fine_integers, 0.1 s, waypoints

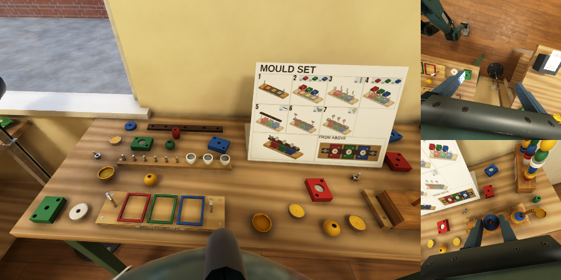R 365 -559 219, 55 -4 -83, -7 -100 0, 34. L 180 565 310, 0 0 -100, 0 100 0, 110. Base. Camera 111 4 501, 71 4 -70, 5 -100 0
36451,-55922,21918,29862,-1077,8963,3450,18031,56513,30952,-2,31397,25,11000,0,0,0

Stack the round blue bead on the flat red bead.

36482,-55916,20401,29831,-1038,8977,2895,18028,56514,30952,-3,31397,25,11000,68,82,1
